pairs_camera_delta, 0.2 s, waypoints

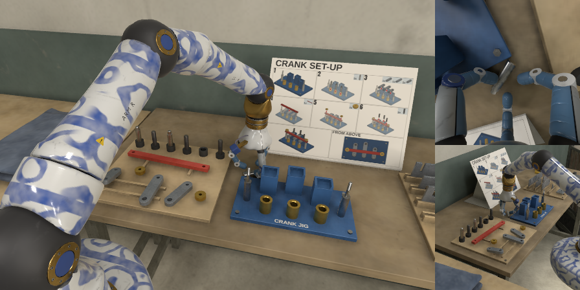R 104 71 878, 0 84 54, -31 -51 80, 35, tips 0 -26 133, 22 13 132, -22 13 132. Base. Camera 537, 0 -84 -54

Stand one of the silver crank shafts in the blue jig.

position x=+0 y=+4 z=+2 grip=+1 thumb thumb_x=+0 thumb_y=+0 thumb_z=+0 index index_x=+0 index_y=+0 index_z=+0 middle middle_x=+0 middle_y=+0 middle_z=+0 | base forward=+0 left=+0 turn_left=+0.0
